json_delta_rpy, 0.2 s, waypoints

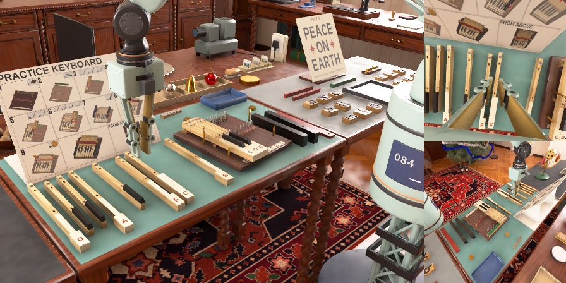R 691 -496 81, -2 0 -100, -100 0 2, 19. Base. Camera 1239 386 624, -60 -66 -45, -75 66 3

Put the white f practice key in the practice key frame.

{"arm": {"position": {"x": 24.1, "y": 1.8, "z": -12.3}, "rotation": {"roll": -0.2, "pitch": -1.3, "yaw": 0.2}, "grip": 0.10}, "base": {"forward": -0.6, "left": 0.0, "turn_left": 0.0}}
